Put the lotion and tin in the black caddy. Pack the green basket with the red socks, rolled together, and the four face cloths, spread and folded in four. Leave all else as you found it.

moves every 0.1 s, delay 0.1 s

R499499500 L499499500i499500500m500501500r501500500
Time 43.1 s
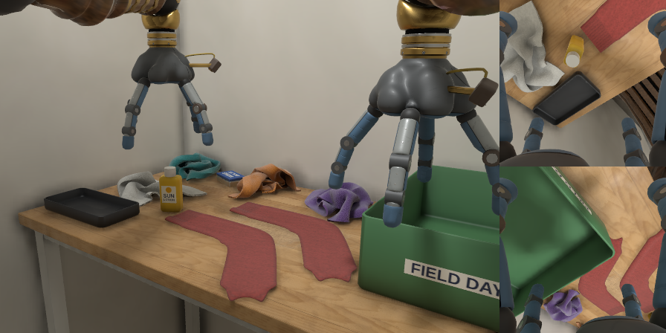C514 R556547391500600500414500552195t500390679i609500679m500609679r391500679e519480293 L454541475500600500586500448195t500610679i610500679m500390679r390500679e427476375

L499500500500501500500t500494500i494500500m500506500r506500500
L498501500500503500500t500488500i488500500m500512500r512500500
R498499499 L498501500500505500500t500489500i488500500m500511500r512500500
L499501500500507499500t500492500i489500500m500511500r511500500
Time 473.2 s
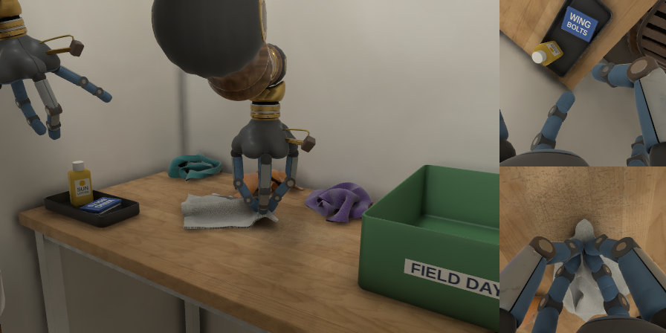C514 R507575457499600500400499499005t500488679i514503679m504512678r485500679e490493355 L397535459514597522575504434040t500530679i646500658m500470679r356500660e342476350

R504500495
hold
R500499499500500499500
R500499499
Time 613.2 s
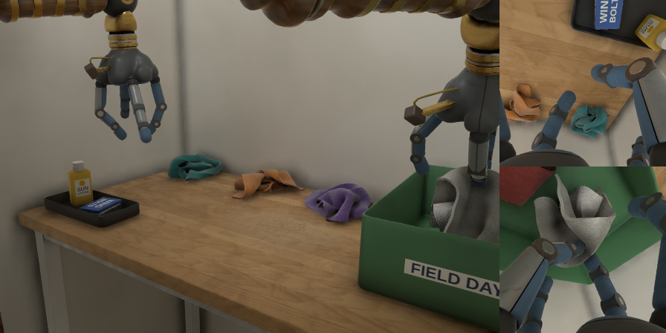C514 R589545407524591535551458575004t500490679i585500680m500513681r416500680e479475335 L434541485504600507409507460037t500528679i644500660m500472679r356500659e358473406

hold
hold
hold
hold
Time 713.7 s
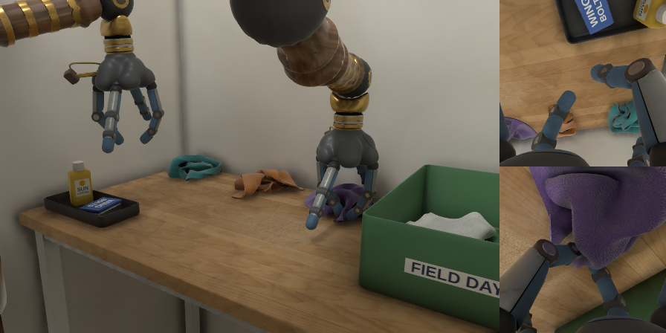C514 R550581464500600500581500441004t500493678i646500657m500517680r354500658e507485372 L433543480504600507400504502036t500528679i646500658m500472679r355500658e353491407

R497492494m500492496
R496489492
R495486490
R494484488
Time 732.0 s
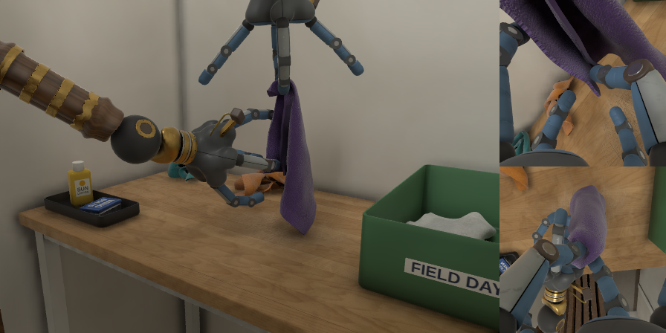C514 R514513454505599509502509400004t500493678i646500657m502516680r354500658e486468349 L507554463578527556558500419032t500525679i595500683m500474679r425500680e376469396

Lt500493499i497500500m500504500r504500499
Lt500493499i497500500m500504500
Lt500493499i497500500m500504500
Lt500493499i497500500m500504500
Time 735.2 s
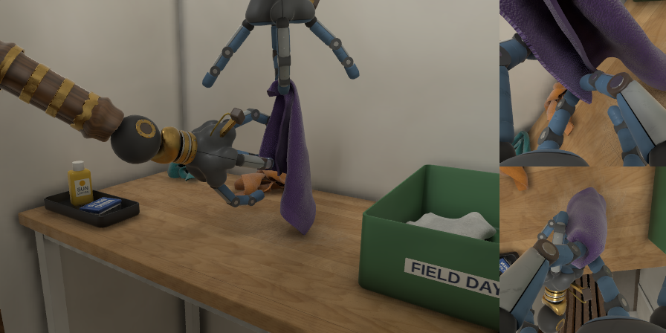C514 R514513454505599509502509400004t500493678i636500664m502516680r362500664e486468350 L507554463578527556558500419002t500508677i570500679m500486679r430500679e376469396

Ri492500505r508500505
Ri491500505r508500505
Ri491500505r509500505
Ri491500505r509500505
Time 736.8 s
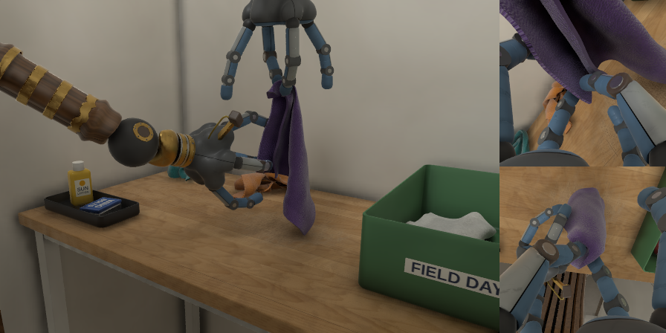C514 R514514452505599509537506407004t500493678i598500682m501516680r393500681e485468348 L506555461578527556558500419002t500508677i570500679m500486680r430500679e375469396

R498500495499483499500r501500500 L498501498
R498500495499483499500i498500500r502500500 L498501498
R499501495499483498500i497500500 L498501497
R499501496500483498500r502500500 L498501497500501501500
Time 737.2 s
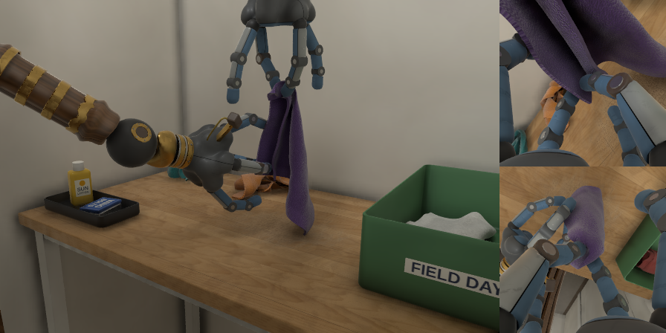C514 R513514451505600509560504420004t500493678i594500682m501516680r395500681e484468347 L505556461578528555558500418002t500508677i570500679m500486680r430500679e375468396

R498500496500483499500i497500500r503500500 L498502497
R499500496499483498500i497500500r503500500 L498501497
R499500495499483498500r504500501 L498501497
R499500495499483499500i497500500r504500501 L498501497499501501500
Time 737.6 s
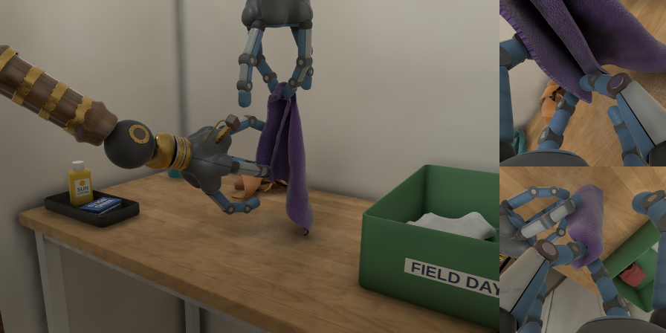C514 R513515449505599509580501440004t500493678i591500682m500516680r399500681e482468345 L505557459579529555557500418002t500508677i570500679m500486680r430500679e374468396

R499501495499483499500 L498501497
R499501496499483498500i498500500r503500500 L497501497500501501500
R499500496499483498500i498500500 L497502497500501501500
R499500495499483498500r502500500 L498502497499501501500
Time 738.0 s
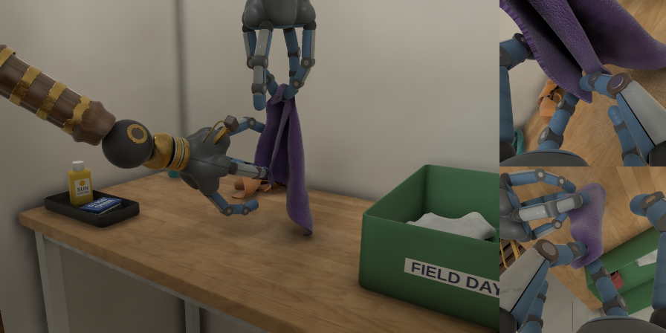C514 R513515447505599509593499463004t500493678i588500682m499516680r403500682e481468344 L504558458579531553556500417002t500508677i570500679m500486680r430500679e373468395

R499501495499483498500i498500499r503500500 L498501497499501501500
R499501496499483499500i498500499 L497501497500501501500
R499500496499483499500i498500499r503500500 L497501497500501501500
R499500495499483498500i497500500r503500500 L498501497499502501500
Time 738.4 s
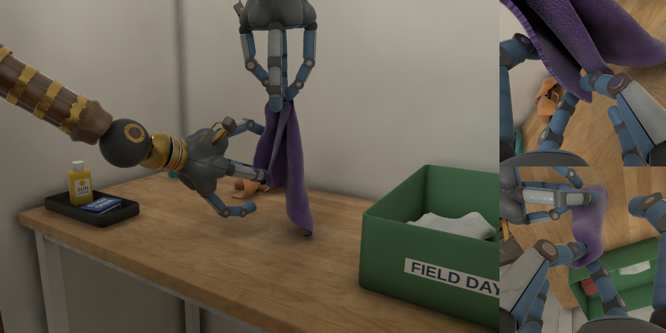C514 R513516446505600509599496490004t500493678i586500681m499516680r406500682e480469342 L503559457579532552555501416002t500508677i570500679m500486680r430500679e372468395

R499500495499483498500i496500500r503500500 L498500497499502501500
R499501495499483499500r503500500 L498500497500502501500
R500501495499483499500i497500499r503500500 L498500497500502501500
R500500496499483498500r503500500 L498499496499502502500
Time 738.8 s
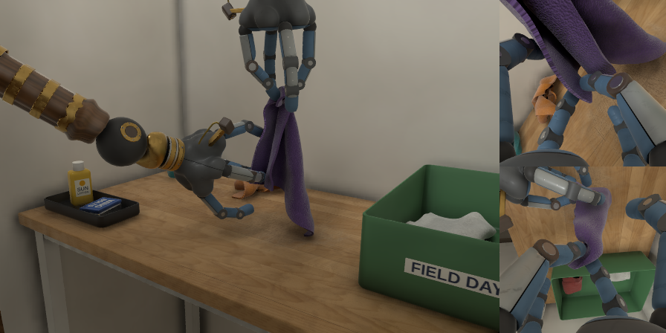C514 R513516444505600508598494517004t500493678i582500681m498516680r409500682e479469341 L502559456580534549552501415002t500508677i570500679m500486680r430500679e371468395

R499500496499483498500i497500499r503500500 L498499496499502502500
R499501495499483499500i497500499 L497500496499502501500t500495497
R499501495499483499500i497500499r502500500 L497500496499502502500
R500500495499483498500i497500499r502500499 L498500497500502502500
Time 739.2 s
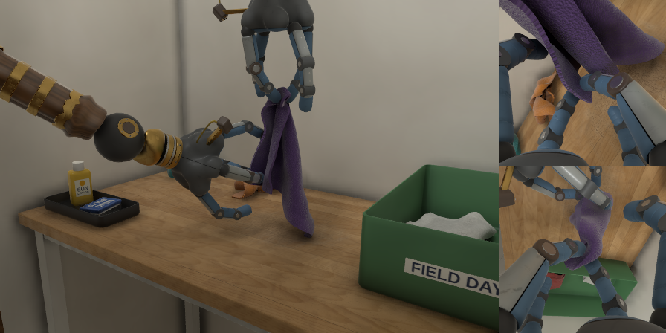C514 R513517443505600508591492540004t500492678i579500680m497515679r412500682e479469339 L502559455580537547550501413002t500508677i570500679m500486680r430500679e369468394

R500500495499483498500 L498499497500503502500
R499501496499483499500r502500499 L498499496499503502500
R499501496499483499500i499500500r503500500 L498500497499503502500
R500500495499483499500r504500500 L498500497499503503500
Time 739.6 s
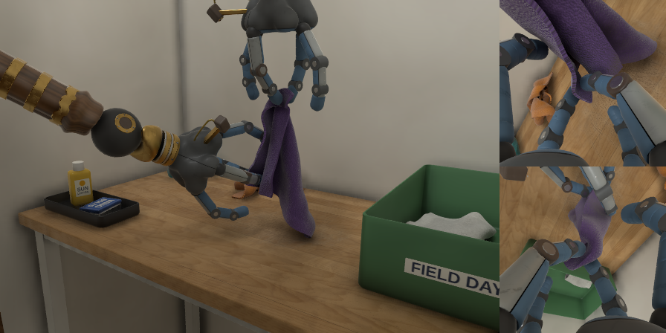C514 R513517441505600508575491566004t500492678i575500679m497515679r415500681e478469338 L501560453581540543546502411002t500508677i570500679m500486680r430500679e367468393

R500500495499483498500t500505497 L497499496499504503500
R500500496499483498500r503500499 L496498498499504503500
R499500496499483499500 L495498499500503503500
R499501496499483499500r503500499 L493495502500502503500
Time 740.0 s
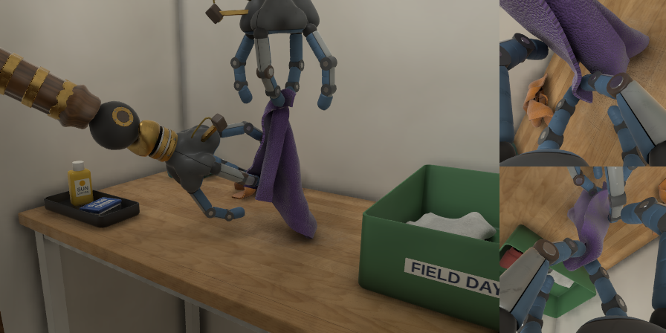C514 R513518439505600508554491583004t500492678i575500679m497515679r419500681e477469337 L500560452581545538541502409002t500508678i570500679m500486680r430500679e364468394

R500501496500484499500r503500499 L491493503500503503500
R500500495500487499500r503500499 L490493504500503503500
R500500495499491499500r503500499 L489492504500503503500
R499501496 L490491504500503503500
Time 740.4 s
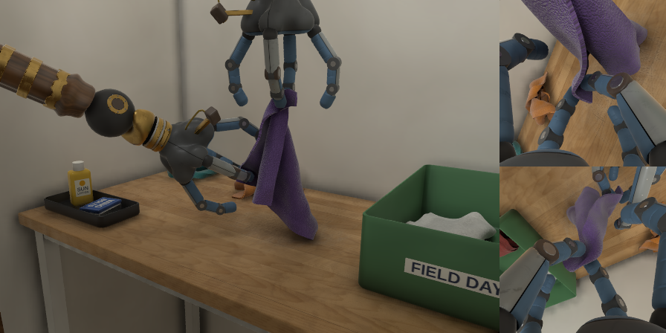C514 R513518437504600508533491594004t500492678i575500679m496515679r423500679e476468335 L496558454580549534537504407002t500508678i570500679m500486680r430500679e360467393

R499501496 L490492504501504504500
R499501496 L490491503501504504500
R500500497 L491491502500503504500
L494494501500502503500
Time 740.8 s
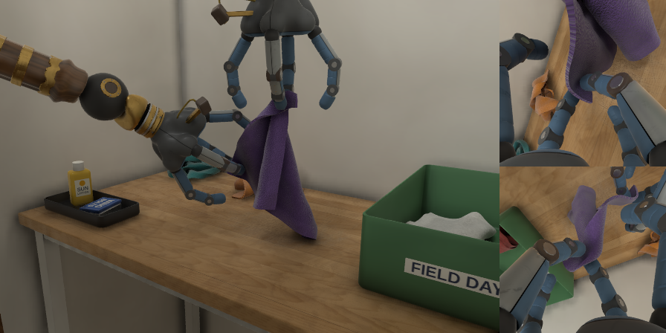C514 R513519436505600508529491595004t500492678i575500679m496515679r425500679e476468334 L492554455579553530531507405002t500508678i570500679m500486679r430500679e355466393

hold
hold
hold
hold
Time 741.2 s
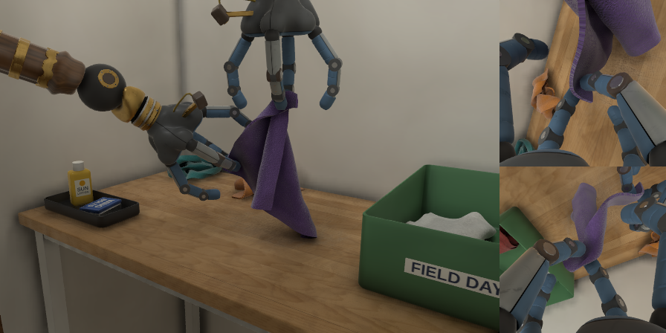C514 R513519436505600508529491595004t500492678i575500679m496515679r425500679e476468334 L490553456578555529530508405002t500508678i570500679m500486679r430500679e354466392

R499500498
hold
hold
hold
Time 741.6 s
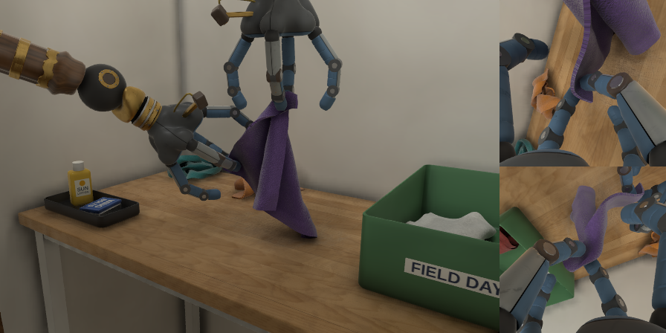C514 R513519436505600508529491595004t500492678i575500679m496515679r425500679e476468334 L490553456578555529530508405002t500508678i570500679m500486679r430500679e354466392

hold
hold
hold
hold
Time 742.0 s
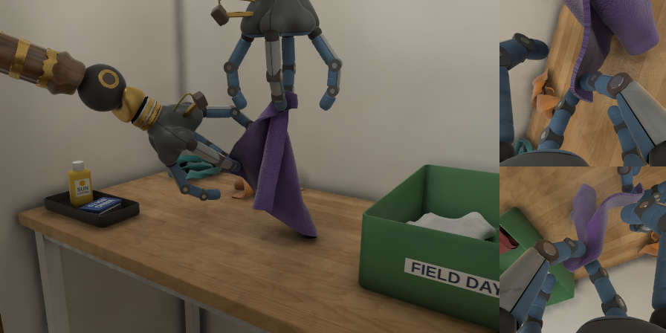C514 R513519436505600508529491595004t500492678i575500679m496515679r425500679e476468334 L490553456578555529530508405002t500508678i570500679m500486679r430500679e354466392

hold
hold
hold
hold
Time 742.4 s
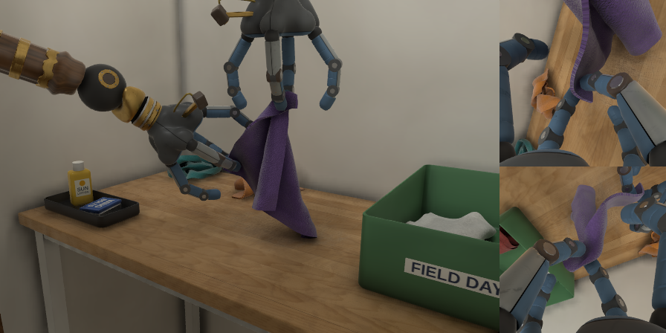C514 R513519436505600508529491595004t500492678i575500679m496515679r425500679e476468334 L490553456578555529530508405002t500508678i570500679m500486679r430500679e354466392

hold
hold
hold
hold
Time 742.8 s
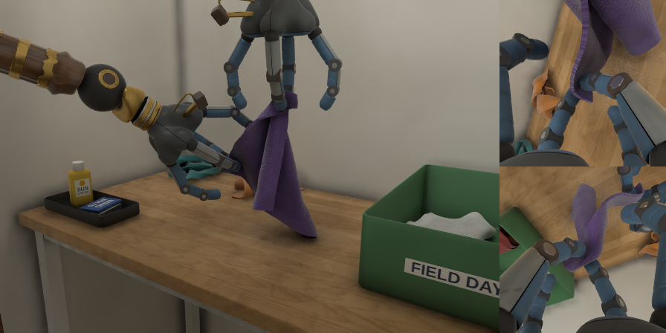C514 R513519436505600508529491595004t500492678i575500679m496515679r425500679e476468334 L490553456578555529530508405002t500508678i570500679m500486679r430500679e354466392

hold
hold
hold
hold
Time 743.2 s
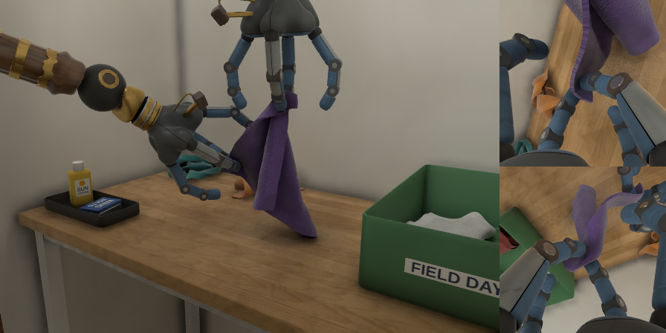C514 R513519436505600508529491595004t500492678i575500679m496515679r425500679e476468334 L490553456578555529530508405002t500508678i570500679m500486679r430500679e354466392

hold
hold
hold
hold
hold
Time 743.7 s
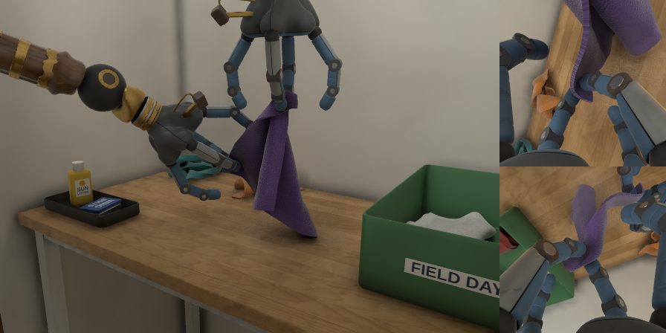C514 R513519436505600508529491595004t500492678i575500679m496515679r425500679e476468334 L490553456578555529530508405002t500508678i570500679m500486679r430500679e354466392

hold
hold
R500499498 L496495500501502502500
R499500497 L491491502501505504500
R499500496 L490489502501505506500
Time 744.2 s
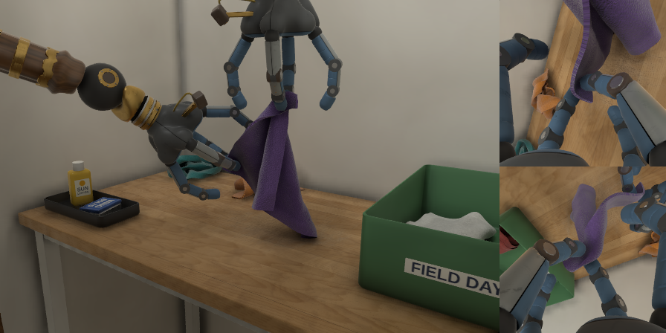C514 R513519435505600508529491595004t500492678i575500679m496515679r425500679e475468334 L489552456578556528528508404002t500508678i570500679m500486679r430500679e353465392

R499500496 L490489501501505506500
R500501495 L490488501501506506500
R500501495 L492488501501506507500
R499500496e495500499 L493488500501506508500
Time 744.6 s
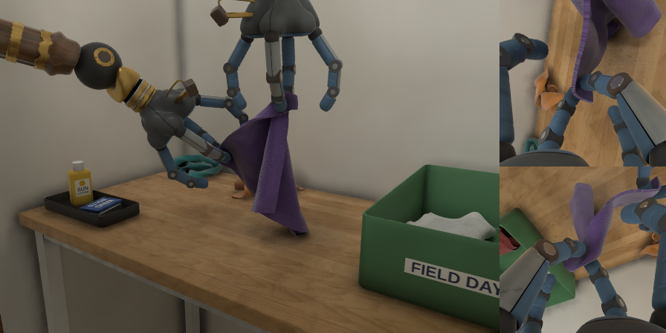C514 R513520434505600508529491595004t500492678i575500679m496515679r425500679e475468332 L485548457575563522519512403002t500508678i570500679m500486679r430500679e349464392

R500500496 L492487500501507508500
R500501496 L492487499501507508500
R499501496 L493487498502507509500
R499500496 L494487498502507509500
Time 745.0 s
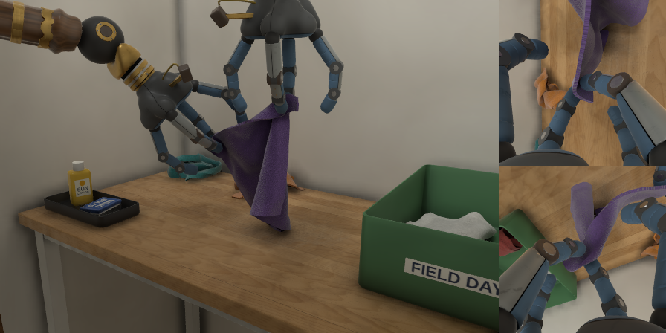C514 R513520433505600508529491595004t500492678i575500679m496515679r425500679e473468331 L481542457568571516507515401002t500508678i570500679m499487679r430500679e348464393

R500500496 L494486498501507509500
R500501496 L495486497501507510500
R499501495 L495485497502506511500
R499501495 L496485497502506512500
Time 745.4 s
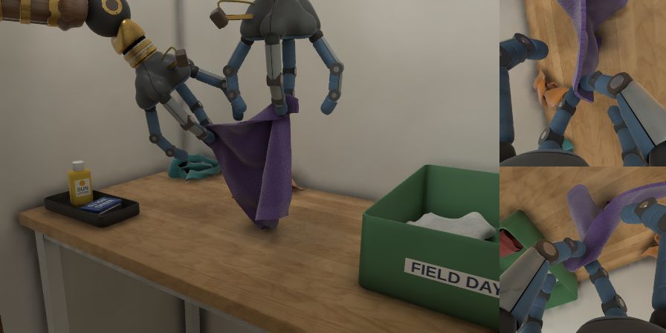C514 R513521431505600508529491595004t500492678i575500679m496515679r425500679e472468330 L478538456560579512496518402002t500508678i570500679m499487679r430500679e349465394

R500500496 L497485496501507512500
R500500496 L497485495501506512500
R500501496 L498485495501505513500
R500501496 L498485494500505514500
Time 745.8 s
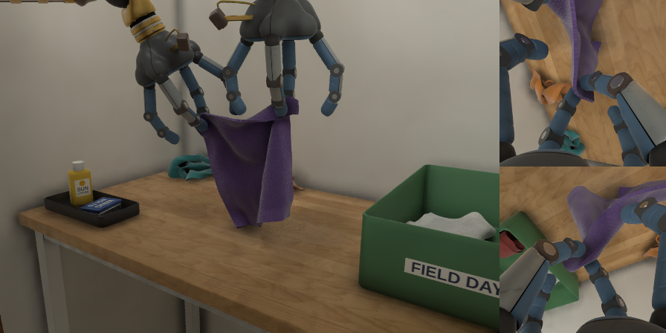C514 R513521430505600508529491595004t500492678i575500679m496515679r425500679e471468329 L476531455547588509483519403002t500509678i570500679m499487679r430500679e354466396

R500500496 L499485494500504514500
R499500496 L500487494499503514500
R499500496 L501488494499502513500
R499500497 L501490495498500510500
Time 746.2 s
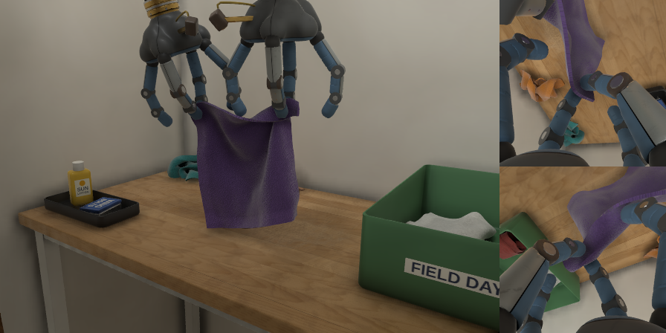C514 R513522428505600508529491595004t500492678i575500679m496515679r425500679e470468328 L474525452526596506472514405002t500509678i570500679m498487679r430500679e364468399

R499500498 L501492496498500508500
R499500498
hold
hold
